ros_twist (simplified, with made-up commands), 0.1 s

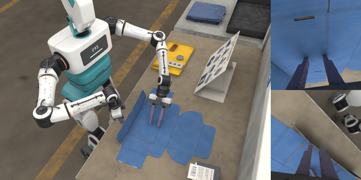R 420 -151 117, 0 18 -98, -72 68 12, 20. L 546 -12 19, 14 -62 -77, 97 22 0, 40. Base. Camera 1008 -686 1187, -45 52 -73, 80 60 -7

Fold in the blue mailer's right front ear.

right_twist: {linear: {x: -0.044, y: -0.128, z: -0.012}, angular: {x: -0.11, y: 0.27, z: -1.48}}
right_gripper: {position: 0.001}
left_twist: {linear: {x: 0.000, y: 0.000, z: 0.000}, angular: {x: 0.00, y: 0.00, z: 0.00}}
left_gripper: {position: 0.040}
cmd_vel: {linear: {x: 0.000, y: 0.000}, angular: {z: 0.00}}
